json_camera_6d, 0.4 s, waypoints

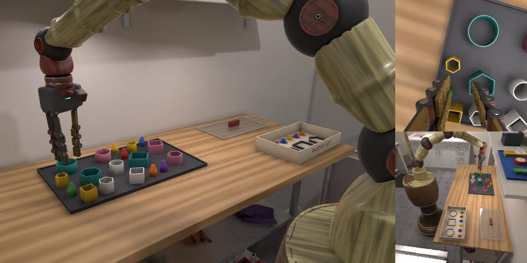R -343 54 838, -1 94 34, 54 -28 80, 34. Base. Camera 446, 2 -94 -33
{"arm": {"position": [-0.343, 0.054, 0.838], "rotation": [-0.842, -0.187, 0.505, 0.539, -0.278, 0.795], "gripper": 0.034}, "base": [0.000, 0.000, 0.000]}

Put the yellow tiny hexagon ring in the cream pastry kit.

{"arm": {"position": [-0.373, 0.070, 0.839], "rotation": [-0.838, -0.198, 0.509, 0.546, -0.271, 0.793], "gripper": 0.034}, "base": [0.000, 0.000, 0.000]}
